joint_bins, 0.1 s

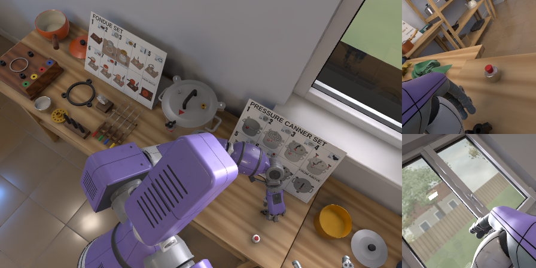R joints 30 35 57 139 -91 74 -111, 358 -301 513, 51 86 -7, 84 -47 27, 96, tips 15 -12 123, 21 106 124, 4 106 125, -13 107 122. L joints 84 4 -82 53 102 -62 -71, 488 -103 44, 0 -1 -100, 32 95 -1, 34, tips 15 -23 125, 24 -71 126, 6 -72 125, -10 -40 66. Torso joints 473. Base. Camera 46 -172 1335, 28 35 -90, 84 -54 5

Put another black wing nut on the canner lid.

128 128 128 128 128 128 128 255 128 128 128 128 128 128 128 128 128 128 128 128 126 125 129 122 128 128 123 89 128 128 128 128 128 128 128 128 128 128 128 128 128 128 128 128
